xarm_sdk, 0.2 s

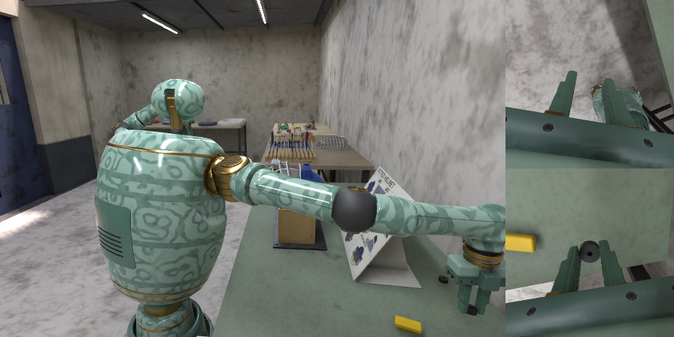R 278 -781 846, 1 0 -100, 50 -87 1, 25. L 466 355 1120, 25 -3 -97, -12 -99 0, 33. Base. Camera -455 -714 1327, 77 58 -26, 59 -80 -2
right.set_servo_cartesian([277.5, -781.1, 846.1, 179.4, -0.5, 29.8])
right.set_gripper_position(191)
left.set_servo_cartesian([465.7, 355.3, 1119.9, 179.9, -14.6, -7.0])
left.set_gripper_position(257)
base.move(0.0, 0.0, 0.0)

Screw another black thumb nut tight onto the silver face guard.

right.set_servo_cartesian([281.8, -759.2, 895.0, 180.1, -0.3, 29.8])
right.set_gripper_position(2)
left.set_servo_cartesian([465.8, 355.3, 1119.9, 179.9, -14.6, -7.0])
base.move(-0.1, -0.1, 0.0)
